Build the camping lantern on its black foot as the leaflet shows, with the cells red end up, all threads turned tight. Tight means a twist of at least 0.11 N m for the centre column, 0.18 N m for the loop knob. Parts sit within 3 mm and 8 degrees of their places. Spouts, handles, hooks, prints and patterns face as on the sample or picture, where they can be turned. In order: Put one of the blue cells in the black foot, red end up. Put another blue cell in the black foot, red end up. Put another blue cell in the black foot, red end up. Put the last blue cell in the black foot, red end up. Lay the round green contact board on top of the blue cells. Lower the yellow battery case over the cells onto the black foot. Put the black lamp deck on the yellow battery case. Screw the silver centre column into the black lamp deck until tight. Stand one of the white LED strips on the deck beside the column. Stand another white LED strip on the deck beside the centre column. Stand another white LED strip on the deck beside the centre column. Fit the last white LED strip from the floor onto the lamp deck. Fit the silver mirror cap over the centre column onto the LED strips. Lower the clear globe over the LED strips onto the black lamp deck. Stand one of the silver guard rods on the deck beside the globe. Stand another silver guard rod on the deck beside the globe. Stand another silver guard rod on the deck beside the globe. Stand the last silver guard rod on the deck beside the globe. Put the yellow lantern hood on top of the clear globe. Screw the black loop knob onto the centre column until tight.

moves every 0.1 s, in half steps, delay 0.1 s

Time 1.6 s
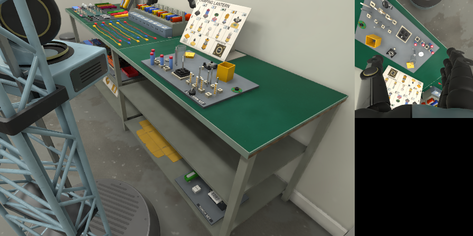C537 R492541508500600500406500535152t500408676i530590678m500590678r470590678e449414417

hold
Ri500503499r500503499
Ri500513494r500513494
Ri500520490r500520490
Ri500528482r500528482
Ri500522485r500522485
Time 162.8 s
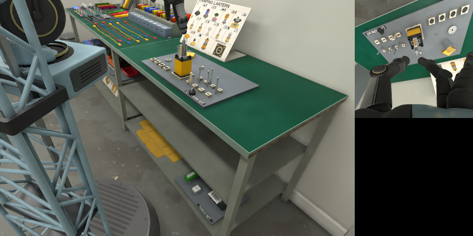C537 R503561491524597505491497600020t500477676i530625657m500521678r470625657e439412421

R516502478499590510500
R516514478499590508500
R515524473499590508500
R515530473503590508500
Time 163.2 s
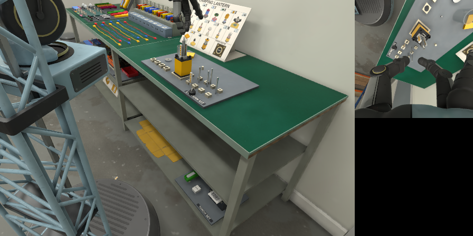C537 R506563486516598491553499585020t500477676i530625657m500521678r470625657e442415428

R517534472505592507500
R517538472505590507500
R515544471505590507500
R517548470508590505500
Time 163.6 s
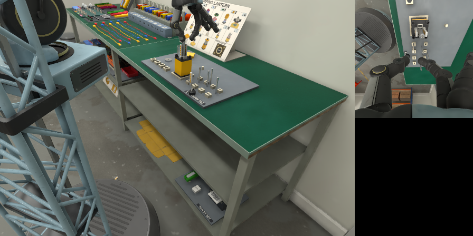C537 R510571480504599489594501535020t500477676i530625657m500521678r470625657e448419434

R517550470508590503500
R515552471508590501500
R513554473510590501500
R511558475510590499500
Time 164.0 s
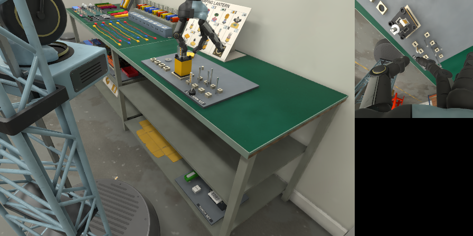C537 R513582475496600495595502470020t500477676i530625657m500521678r470625657e454423438

R511560475508588497500
R508558483506580497500
R505552486506566497500
R503542492504546496500
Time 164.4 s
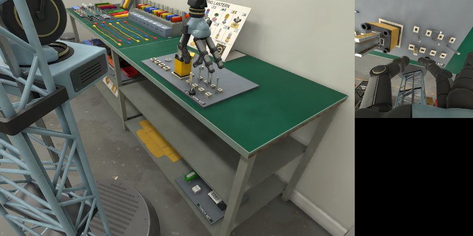C537 R515594471497600502564504423020t500477676i530625657m500521678r470625657e459428443

R500532496502524496500
R500526500500510498500
R500522500
R500520500
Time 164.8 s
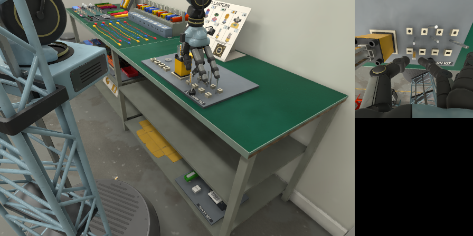C537 R515600470498600504554504416020t500477676i530625657m500521678r470625657e462431446

R500520500
R500514500
hold
hold
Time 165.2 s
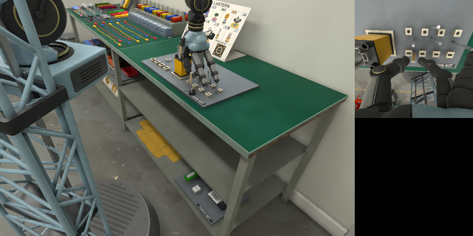C537 R515603470498600504554504416020t500477676i530625657m500521678r470625657e464433447

hold
hold
Rt500503500m500496500
R500500500500502500500t500504500m500495500
Rt500504500m500495500
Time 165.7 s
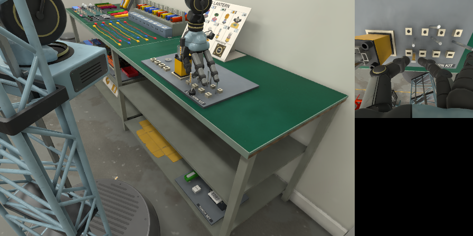C537 R515603470498600504554504416014t500480676i530625657m500517678r470625657e464432447

Rt500504500m500495500
Rt500504500m500495500
Rt500504500m500495500
Rt500504498i500499501m500492496r500499501
R500498500t500514494i500494505m500477489r500495504
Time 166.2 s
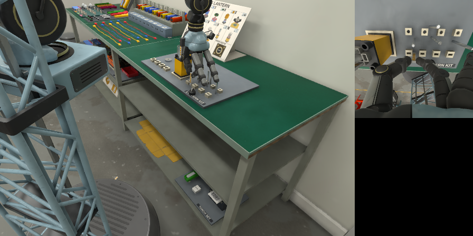C537 R515603470498600504554504416008t500482676i530625657m500514679r470625657e464433447

R498488500t500523489i500493506m500464479r500493506
R498476500t500525487i500493506m500462477r500493506
R500468500t500526487i500492506m500462477r500492506
R500470502i500492506r500492506
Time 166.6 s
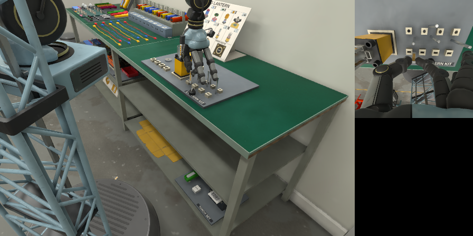C537 R515599470498600504554504416005t500484675i530617663m500513677r470617663e461430445

R500482500i500492506r500492506
Rt500524488i500492505r500492505
Ri500492505r500492505
Ri500492505r500493504
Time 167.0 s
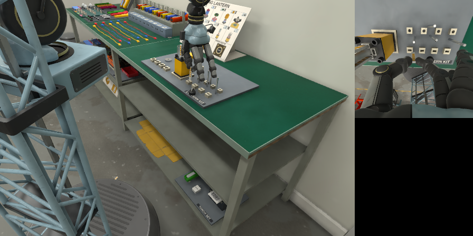C537 R515596470498600504554504416005t500484675i530607670m500513678r470607670e459429445

R500496502i500492504r500492504
R500484504500496500500
R497466508500490500500i500496502r500494503
R492442517498476500500i500496502r500494503
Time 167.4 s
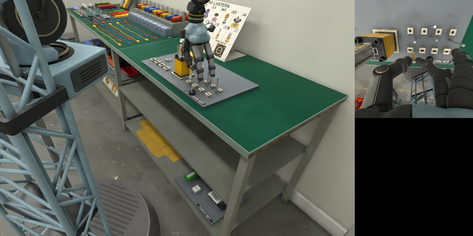C537 R515593471498600504556504417005t500484675i530599674m500513678r470599674e457427443

R487420529498462500500
R484400541496448500500
R479386548496436500500e446458452
R478380556496428500500
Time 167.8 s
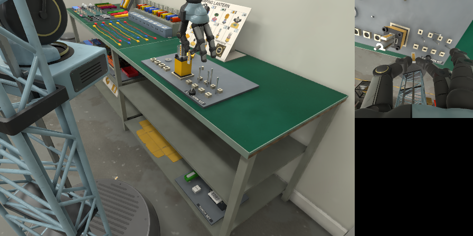C537 R511574479498600501581502442005t500484675i530596676m500513677r470595676e446419436

R476380560496424500500
R474390564494420497500
R474402564494418497500
R478432556496422498500
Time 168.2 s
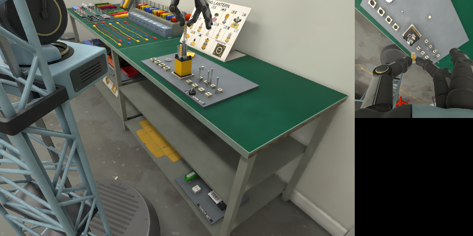C537 R506551491501600497600498494005t500484675i530596676m500513677r470595676e438414428

R483464547498430498500
R488502537498440498500
R491534527498450498500
R496572518500460500500
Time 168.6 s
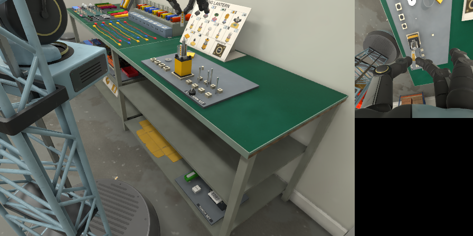C537 R503549499505600497592497538005t500484675i530596676m500513677r470595676e438414429

R499596508500470500500
R502602502500482498500
R502590498500490498500
R500568496
